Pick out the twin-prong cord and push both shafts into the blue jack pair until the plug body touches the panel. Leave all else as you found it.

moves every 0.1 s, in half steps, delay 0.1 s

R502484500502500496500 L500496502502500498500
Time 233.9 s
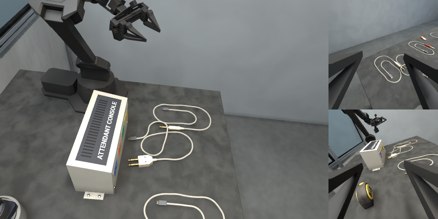C546 R498615257490510599595531506066 L503593417579525444440510420066

L502496500
L502498498508506497500
L503502494515514494500
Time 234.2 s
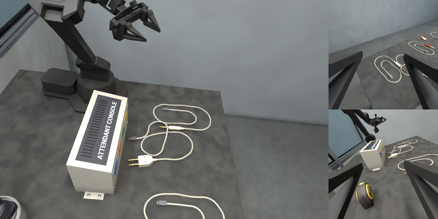C546 R498615257490510599595531506066 L503593417579525444440510420066

L506506487527528489500
L510512485538542483500
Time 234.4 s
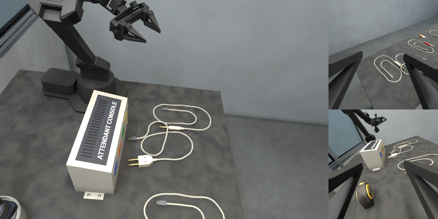C546 R498615257490510599595531506066 L504594416577526442437514423066

L513518478549556476500
L515524472559570469500
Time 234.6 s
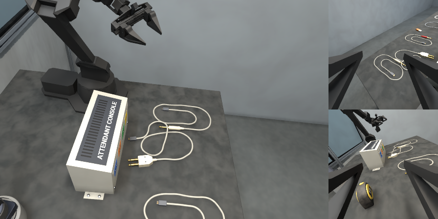C546 R498615257490510599595531506066 L504595414571529436430525433066

L518528464565584458500
L521534457570600447500
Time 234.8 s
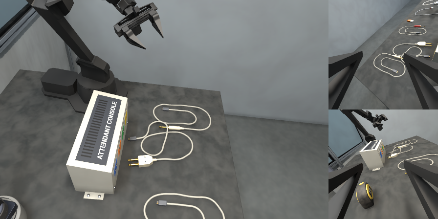C546 R498615257490510599595531506066 L505597412561535429422541453066

L524540449571616435500
L527546440567630425500
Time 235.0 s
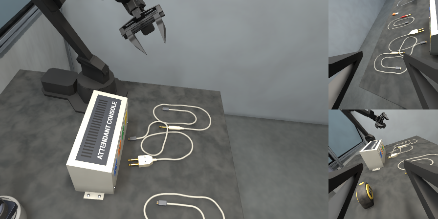C546 R498615257490510599595531506066 L507600408546542422421559486066

L530550432562644416500
L531554422553658407500
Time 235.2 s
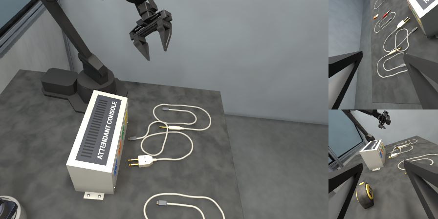C546 R498615257490510599595531506066 L508604404526551418436573525066

L532558412542670400500
L532562401530678398500
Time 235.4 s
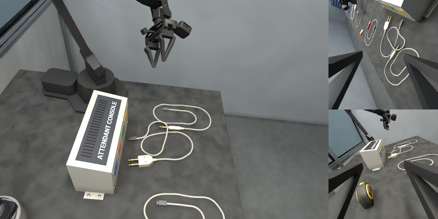C546 R498615257490510599595531506066 L511609398504560420475578557066

L529562390518684399500
L523562378504688403500
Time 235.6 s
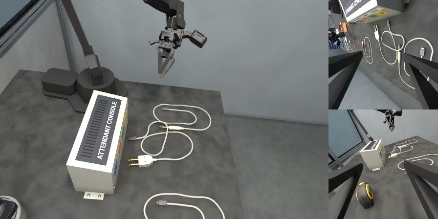C546 R498615257490510599595531506066 L513614391484569429527572564066

L516562369495690410500
L507560362488688419500
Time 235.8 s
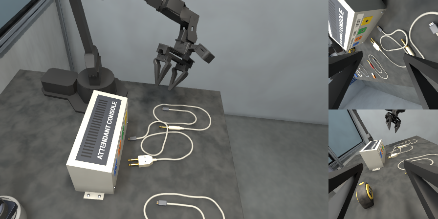C546 R498615257490510599595531506066 L514619381469576443573558538066

L497556359481682430500
L487552361478672438500
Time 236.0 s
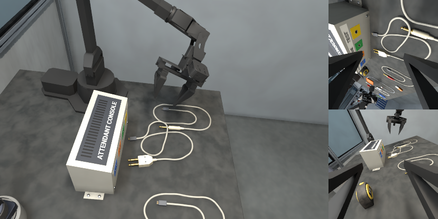C546 R498615257490510599595531506066 L515624371461583459592539493066

L478548366478658448500
L471542375479642458500
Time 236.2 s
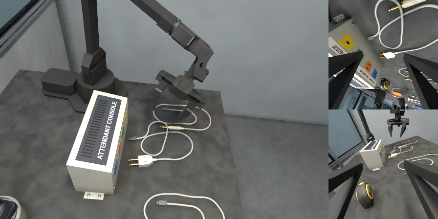C546 R498615257490510599595531506066 L514628361459587473582523448066

L468534389480624466500
L470526405483604474500
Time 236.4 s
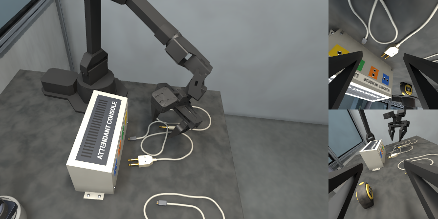C546 R498615257490510599595531506066 L511632352460590485558512419066

L475518425485580480500
L481510446490554485500
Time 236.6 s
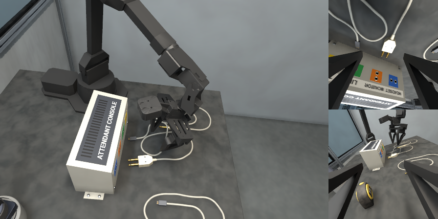C546 R498615257490510599595531506066 L509635345463592492533505406066

L492504465493532491500
hold
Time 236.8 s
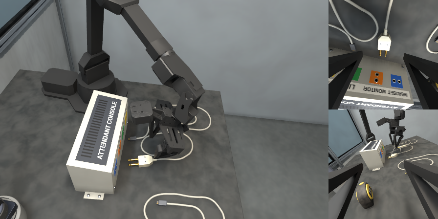C546 R498615257490510599595531506066 L507636341465593495520502402066

hold
L505494491
